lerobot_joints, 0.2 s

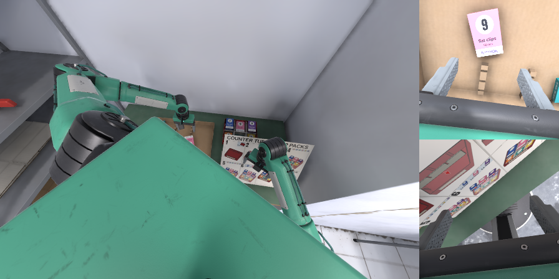R joints 24 5 -52 106 24 -115 60, 424 24 1010, 0 0 -100, 0 -100 0, 110. L joints 32 78 -69 108 66 -59 -114, 401 479 955, 0 0 -100, -52 85 0, 84. Torso joints 882. Base. Camera 107 47 1657, 40 33 -85, 64 -77 0
{"right_j1.pos": 23.6, "right_j2.pos": 5.3, "right_j3.pos": -52.4, "right_j4.pos": 105.9, "right_j5.pos": 23.9, "right_j6.pos": -114.9, "right_j7.pos": 59.8, "right_grip.pos": 100, "left_j1.pos": 31.7, "left_j2.pos": 78.4, "left_j3.pos": -69.2, "left_j4.pos": 107.9, "left_j5.pos": 66.3, "left_j6.pos": -59.2, "left_j7.pos": -114.5, "left_grip.pos": 76, "t1.pos": 881.7, "forward.pos": 0.0, "left.pos": 0.0, "turn_left.pos": 0.0}

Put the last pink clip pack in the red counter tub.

{"right_j1.pos": 23.6, "right_j2.pos": 5.3, "right_j3.pos": -52.4, "right_j4.pos": 105.9, "right_j5.pos": 24.0, "right_j6.pos": -114.9, "right_j7.pos": 59.8, "right_grip.pos": 100, "left_j1.pos": 31.3, "left_j2.pos": 78.2, "left_j3.pos": -68.9, "left_j4.pos": 108.0, "left_j5.pos": 66.1, "left_j6.pos": -59.2, "left_j7.pos": -109.3, "left_grip.pos": 76, "t1.pos": 881.7, "forward.pos": 0.0, "left.pos": 0.1, "turn_left.pos": 0.0}
